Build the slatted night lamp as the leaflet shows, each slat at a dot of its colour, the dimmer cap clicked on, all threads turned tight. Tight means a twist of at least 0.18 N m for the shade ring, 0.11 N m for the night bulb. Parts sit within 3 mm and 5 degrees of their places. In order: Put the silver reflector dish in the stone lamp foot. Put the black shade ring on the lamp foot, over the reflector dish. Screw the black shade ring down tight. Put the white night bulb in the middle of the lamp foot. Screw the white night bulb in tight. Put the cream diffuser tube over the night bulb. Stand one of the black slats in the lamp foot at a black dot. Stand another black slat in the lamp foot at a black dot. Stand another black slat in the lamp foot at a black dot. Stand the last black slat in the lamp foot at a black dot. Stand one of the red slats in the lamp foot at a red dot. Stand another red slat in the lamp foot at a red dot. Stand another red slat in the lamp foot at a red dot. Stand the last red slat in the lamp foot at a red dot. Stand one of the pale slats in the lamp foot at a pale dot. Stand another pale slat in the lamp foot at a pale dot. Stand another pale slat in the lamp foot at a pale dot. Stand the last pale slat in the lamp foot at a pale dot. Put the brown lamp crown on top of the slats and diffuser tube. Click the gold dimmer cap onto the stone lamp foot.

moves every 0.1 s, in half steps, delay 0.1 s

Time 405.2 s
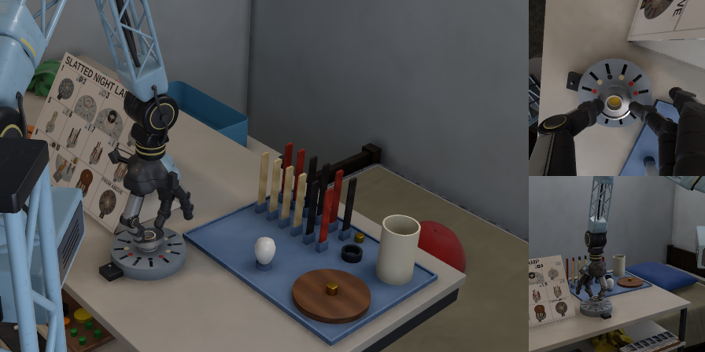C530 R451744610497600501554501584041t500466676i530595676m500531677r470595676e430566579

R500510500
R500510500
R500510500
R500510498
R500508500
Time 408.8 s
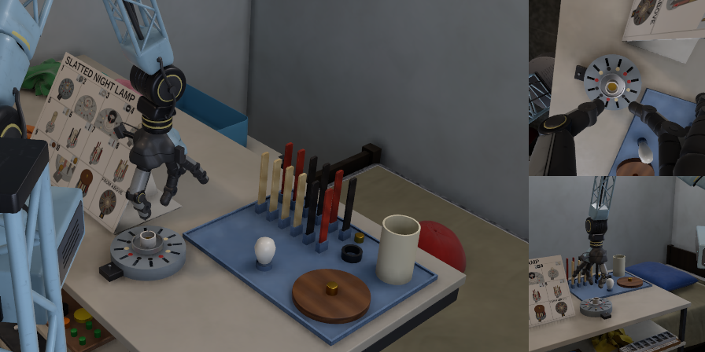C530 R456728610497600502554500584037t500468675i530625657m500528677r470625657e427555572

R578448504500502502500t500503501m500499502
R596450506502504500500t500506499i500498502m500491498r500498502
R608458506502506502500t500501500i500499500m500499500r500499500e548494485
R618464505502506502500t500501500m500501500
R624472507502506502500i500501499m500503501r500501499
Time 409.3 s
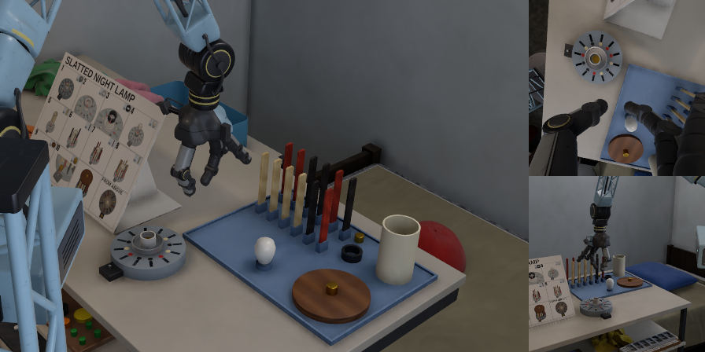C530 R480715612495600503557501582028t500472675i530623659m500523677r470623659e436549566

R628476508502508502500i500505496r500505496
R628480506502508502500i500505496r500505496
R626484507504508502500i500503497r500503497
R622488507504508502500
R618494505504506502500e564540499
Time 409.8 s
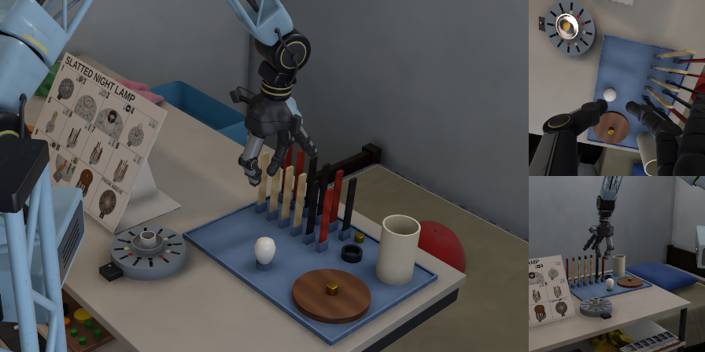C530 R514709614493600505562501578030t500472676i530624658m500526678r470624658e454554564

R610502506504506500500i500503497r500503497e558544500
R600510507502506500500
R588520505502504500500
R582526505502504500500
R572536504502504500500
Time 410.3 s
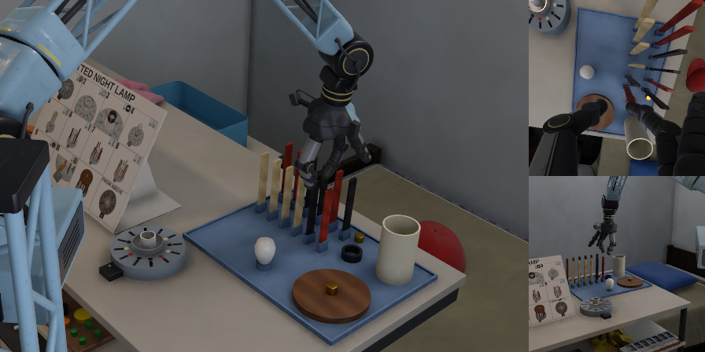C530 R541711615491599507566501575030t500472676i530622659m500526678r470622659e470567564

R564542503
R554552502502502500500
R548560501
R540570500502502498500
R532576503
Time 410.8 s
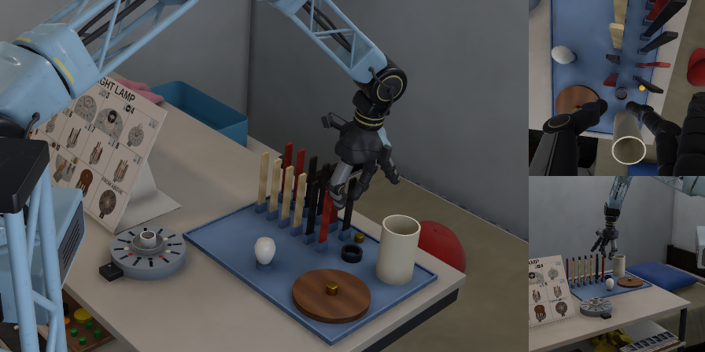C530 R557725616490599507567501574030t500472676i530622659m500526678r470622659e483584564

R522584502
R514588501502500500500
R508578499e513564507
R504558498e510546505
R500532500e502522502
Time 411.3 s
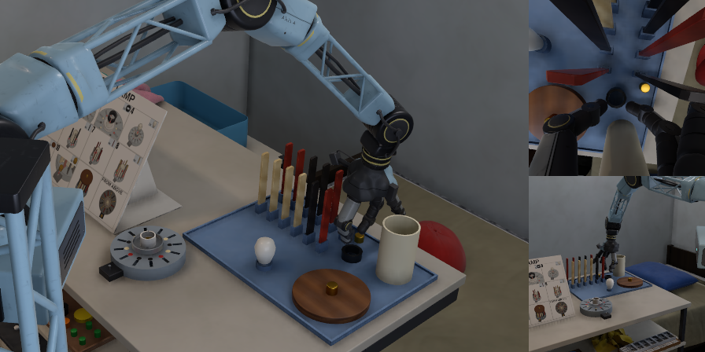C530 R562746616490599508568501574030t500472676i530622659m500526678r470622659e491603565

Re502506500
R500500500
hold
hold
R500502500
R500506500
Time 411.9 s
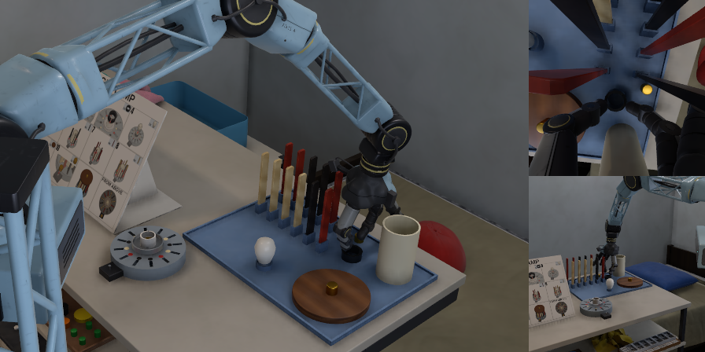C530 R562749616491599508568500573030t500472676i530622659m500526678r470622659e491606565

R500510500
R500510500500502500500
R500510500
R500510500
R502510500
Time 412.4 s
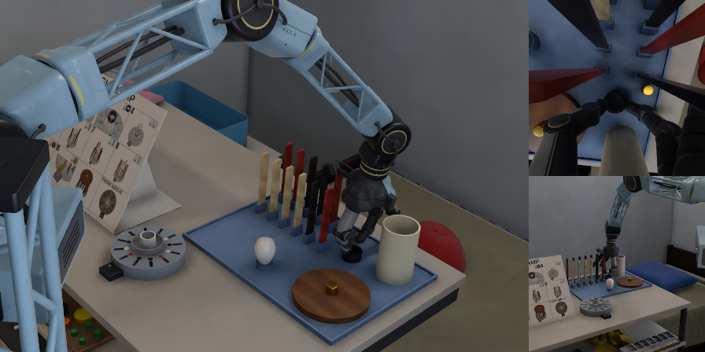C530 R562751616491599508568500573030t500472676i530622659m500526678r470622659e492608566

R502510500500500498500
hold
hold
R500500500
hold
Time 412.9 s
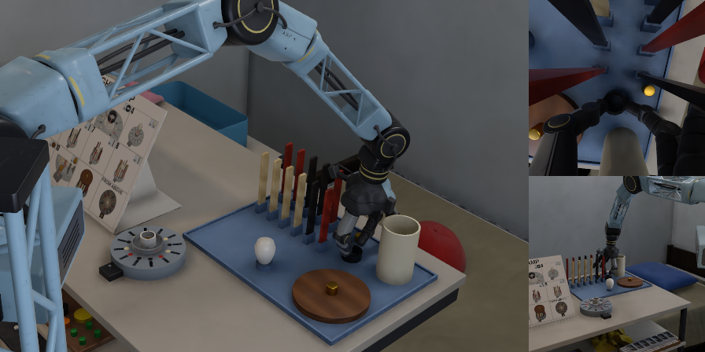C530 R562753616491599508569500573030t500472676i530622659m500526678r470622659e492609566

hold
Rt500501500i500502498r500502498
Rt500504500m500496500
Rt500505500
Rm500496500
Rt500505500m500496500
Rm500496500
Rt500502499m500497499
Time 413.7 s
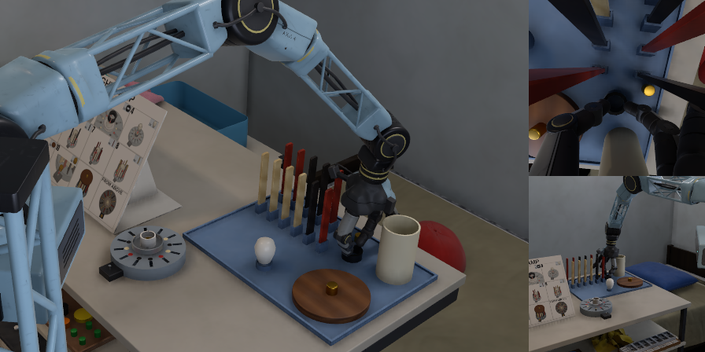C530 R562753616492599508568500573022t500477676i530621660m500522678r470621660e492609566

Rt500504498i500500499m500493497r500500499
Rt500507497i500496503m500488496r500496503
Ri500493506r500493506
Ri500493505r500493505
R500486500i500495503r500495503
R500466500i500496503r500496503
